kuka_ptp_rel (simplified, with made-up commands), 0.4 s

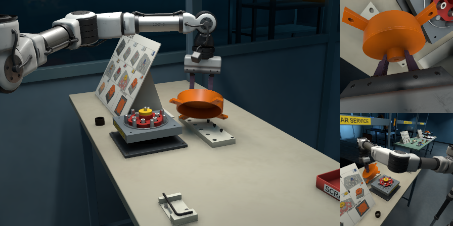R joints -52 96 92 74 -98 -93 96, 822 157 119, -7 1 -100, -88 47 6, 43. Torso joints 673. Base. Camera 263 -946 490, 36 87 -33, 92 -39 -3

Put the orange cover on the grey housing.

PTP_REL {A1 1.34, A2 4.78, A3 1.74, A4 1.08, A5 0.39, A6 -2.41, A7 -8.01}
GRIP(23.5)
